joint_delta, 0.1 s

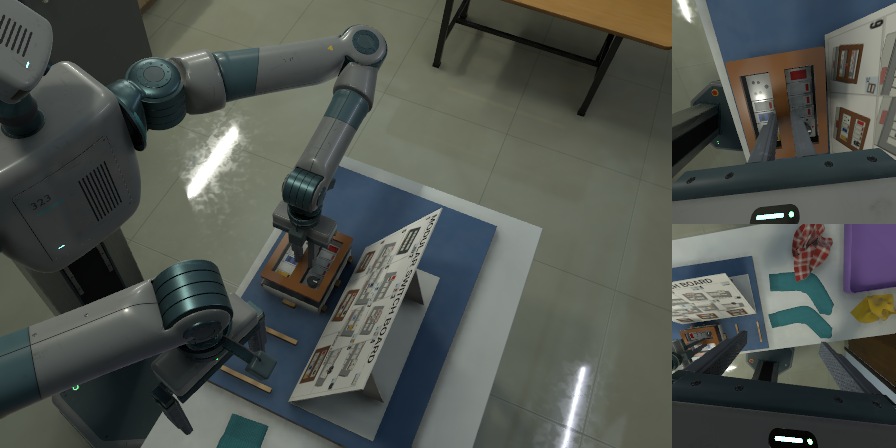R joints 124 21 -99 85 -59 97 -117, 595 -78 1279, 0 0 -100, 0 -100 0, 128. L joints 81 68 -100 140 -107 81 0, 386 316 897, 0 0 -100, 96 27 0, 23. Torso joints 741. Base. Camera 892 -219 2133, -35 44 -83, 76 65 3

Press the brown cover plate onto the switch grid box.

R500500500501500500501500 L498500499499496499501488 B500500500
